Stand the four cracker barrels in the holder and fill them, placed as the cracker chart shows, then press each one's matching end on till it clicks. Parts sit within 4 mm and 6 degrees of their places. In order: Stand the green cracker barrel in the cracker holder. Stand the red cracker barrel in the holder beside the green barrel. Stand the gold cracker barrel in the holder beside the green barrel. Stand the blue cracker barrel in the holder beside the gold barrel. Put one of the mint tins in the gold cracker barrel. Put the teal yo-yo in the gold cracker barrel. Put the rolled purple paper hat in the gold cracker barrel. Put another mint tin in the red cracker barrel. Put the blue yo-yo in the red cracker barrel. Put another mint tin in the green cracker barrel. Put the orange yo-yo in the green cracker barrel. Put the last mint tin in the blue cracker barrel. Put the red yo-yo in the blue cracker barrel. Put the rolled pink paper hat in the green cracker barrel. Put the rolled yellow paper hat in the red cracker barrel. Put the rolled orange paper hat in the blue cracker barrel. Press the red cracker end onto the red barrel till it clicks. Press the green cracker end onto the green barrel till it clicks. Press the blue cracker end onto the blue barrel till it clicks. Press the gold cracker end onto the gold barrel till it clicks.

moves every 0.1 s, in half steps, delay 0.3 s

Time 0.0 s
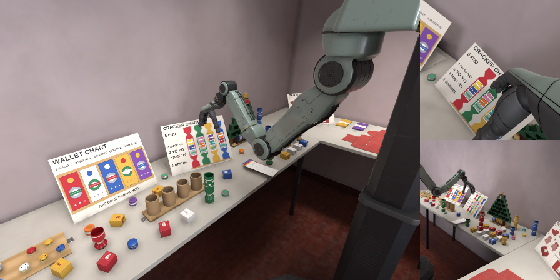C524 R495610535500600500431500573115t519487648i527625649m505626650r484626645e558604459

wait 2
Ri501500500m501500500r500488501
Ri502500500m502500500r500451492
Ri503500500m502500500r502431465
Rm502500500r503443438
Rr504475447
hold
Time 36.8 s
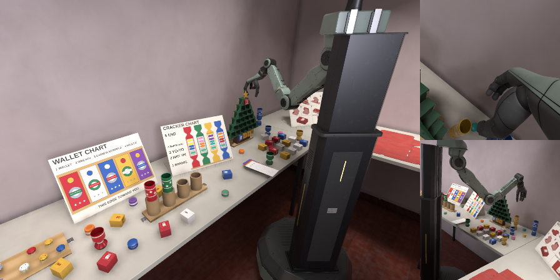C524 R578598676500600500425500566062t519516649i531596650m508597650r486549579e626593595

R513556504500510500500
R511574504500508500500
R507588503500506500500
R504588501
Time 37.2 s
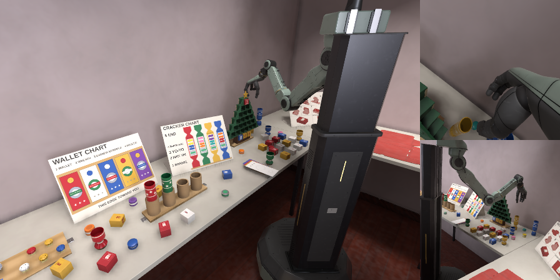C524 R580603677500600500428500570062t519516649i531596650m508597650r486549579e627597592

R502580500
R502568500502502500500
R502552500
R500538500
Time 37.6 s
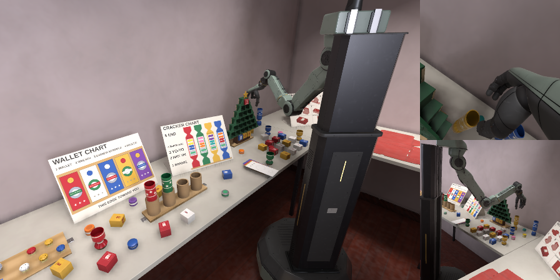C524 R581622677500600499431500572062t519516649i531596650m508597650r486549579e629603585

R500522500
R500508498500500500500
hold
R500498500
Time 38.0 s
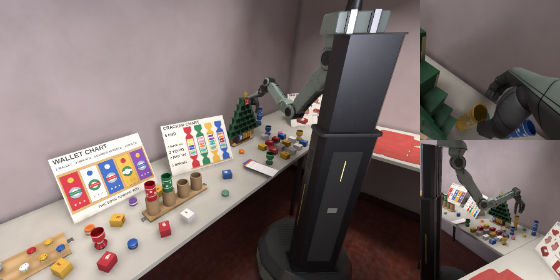C524 R581632677500600500431500573062t519516649i531596650m508597650r486549579e630605582

hold
hold
hold
R500498502
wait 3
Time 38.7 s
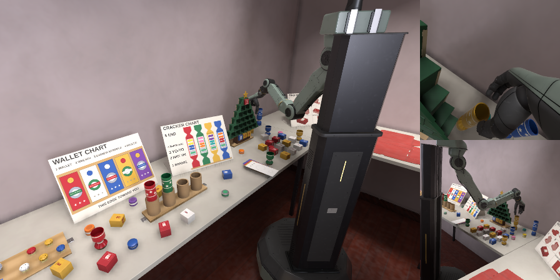C524 R581633677500600500431500573062t519516649i531596650m508597650r486549579e630605582

R502518498
R502536498
R502546498
R500546500
R500540500
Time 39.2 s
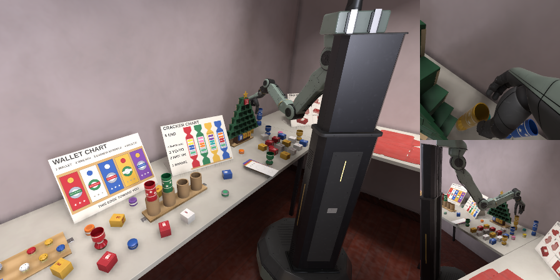C524 R581635677500600500431500573062t519516649i531596650m508597650r486549579e631606581

R500530498
R502514498
R502504500
hold
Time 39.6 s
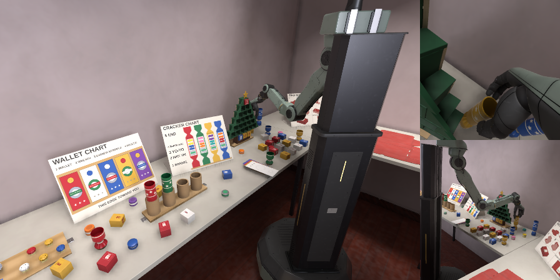C524 R581644677500600500431500573062t519516649i531596650m508597650r486549579e631607579

hold
Rt500502500i500498500m500498500
Rt500505500i500495500m500495500
Rm500495500
Rt500505500i500494500m500495500
